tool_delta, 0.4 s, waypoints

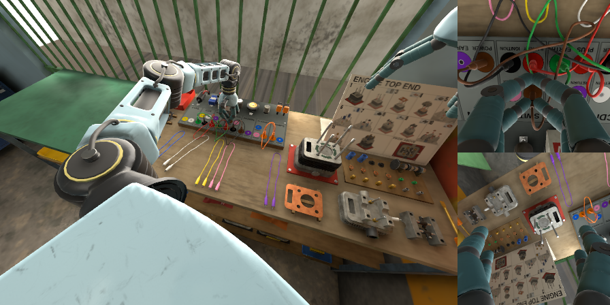R 355 173 273, 0 100 0, -74 0 68, 112, tips 19 -66 131, 19 66 131, -19 66 131, -19 -66 131. L -3 519 593, -2 99 -11, -96 1 29, 0, tips 19 4 132, 19 -7 133, -19 -11 130, -19 7 130. Base. Head 43 54. Camera 1401, 0 81 59, 100 0 0

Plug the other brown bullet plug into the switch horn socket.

R496504501500500500500 L500500495500502500500t500492496i500513495m500508498r500492497 B500500500
